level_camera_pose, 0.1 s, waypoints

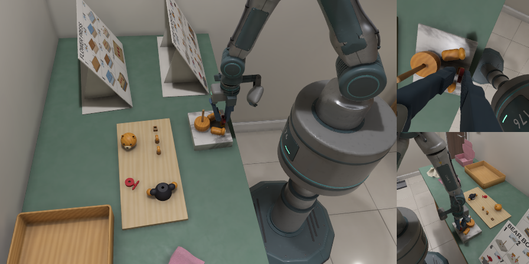R 146 889 817, 2 100 0, 98 -2 18, 17. Base. Camera 970, 4 77 64, 100 -5 0
R536722454502600500598498518017 B500500500

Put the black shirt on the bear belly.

R540720450501600500600499503017 B501501500
